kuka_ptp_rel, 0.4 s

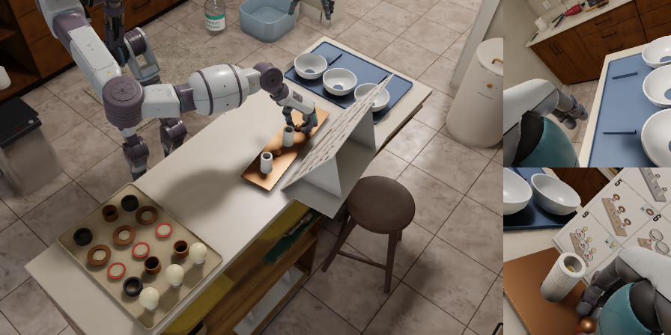R joints 98 6 -92 85 54 -57 41, 709 289 42, 0 -1 -100, 71 71 -1, 21, tips 22 37 153, 33 78 154, 9 79 154. L joints 116 119 -93 137 56 -76 67, 382 612 194, 1 0 -100, -70 -71 0, 119, tips 22 14 152, 34 -130 153, 9 -130 155. Torso joints 490. Camera 1557 -551 1267, -50 38 -78, 60 80 0

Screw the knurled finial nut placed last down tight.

R: PTP_REL {A1 -1.74, A2 0.18, A3 2.73, A4 -1.74, A5 5.30, A6 1.27, A7 -13.22}
R: GRIP(0.3)
R: SET_thumb({thumb_x 1.4, thumb_y 14.3, thumb_z -3.4})
R: SET_index({index_x -0.7, index_y -5.8, index_z -2.0})
R: SET_middle({middle_x 0.0, middle_y -5.6, middle_z -2.2})
L: PTP_REL {A1 0.00, A2 0.06, A3 -0.03, A4 -0.08, A5 0.04, A6 0.12, A7 -0.10}
